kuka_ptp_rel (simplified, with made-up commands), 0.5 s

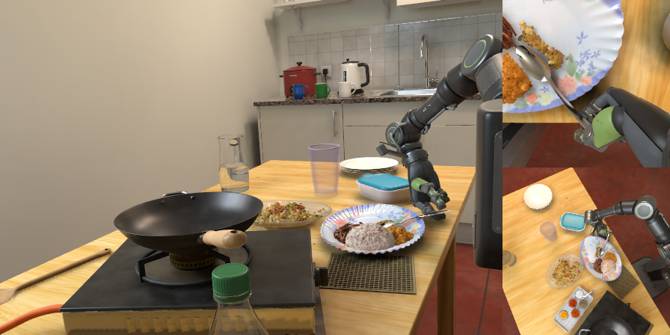R joints 164 57 -34 83 142 87 -164, 235 -425 36, -69 64 -33, 15 -32 -94, 21, tips 16 31 113, 25 66 113, 7 70 114, -12 46 63, -26 44 58. Torso joints 646. Camera 66 719 401, 49 -84 -21, -87 -49 -8

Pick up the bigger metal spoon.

PTP_REL {A1 -1.16, A2 -1.24, A3 -0.37, A4 0.19, A5 1.60, A6 -0.73, A7 -0.91}
GRIP(9.8)
SET_thumb({thumb_x 0.2, thumb_y 6.3, thumb_z -0.1})
SET_index({index_x -0.4, index_y -9.5, index_z -1.2})
SET_middle({middle_x 0.0, middle_y -5.1, middle_z 0.1})
